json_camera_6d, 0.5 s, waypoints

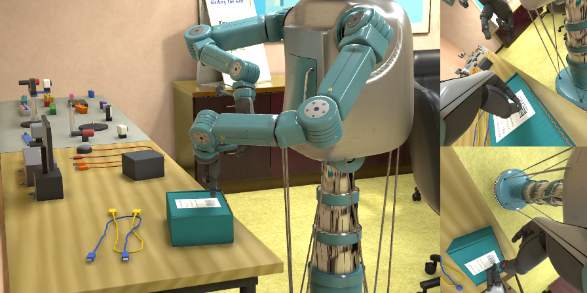R 32 -6 1955, -51 69 -52, 66 70 28, 32, tips 15 14 124, 15 79 125, 7 44 74. L -20 119 1825, 6 97 24, 13 23 -96, 0, tips 16 -41 123, 17 -52 124, 6 -44 71. Base. Camera 1416, -2 -97 -23
{"right": {"position": [0.032, -0.006, 1.955], "rotation": [-0.555, 0.201, 0.807, 0.658, 0.700, 0.278], "gripper": 0.032, "thumb": [0.015, 0.014, 0.124], "index": [0.015, 0.079, 0.125], "middle": [0.007, 0.044, 0.074]}, "left": {"position": [-0.020, 0.119, 1.825], "rotation": [0.989, -0.092, 0.112, 0.130, 0.229, -0.965], "gripper": 0.000, "thumb": [0.016, -0.041, 0.123], "index": [0.017, -0.052, 0.124], "middle": [0.006, -0.044, 0.071]}, "base": [0.000, 0.000, 0.000]}

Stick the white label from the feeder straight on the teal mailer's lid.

{"right": {"position": [0.032, -0.006, 1.955], "rotation": [-0.555, 0.201, 0.807, 0.658, 0.699, 0.279], "gripper": 0.032, "thumb": [0.015, 0.014, 0.124], "index": [0.015, 0.079, 0.125], "middle": [0.007, 0.044, 0.073]}, "left": {"position": [-0.005, 0.087, 1.737], "rotation": [0.989, -0.094, 0.112, 0.131, 0.231, -0.964], "gripper": 0.039, "thumb": [0.016, -0.010, 0.124], "index": [0.016, -0.084, 0.125], "middle": [0.006, -0.044, 0.074]}, "base": [0.000, 0.000, 0.000]}
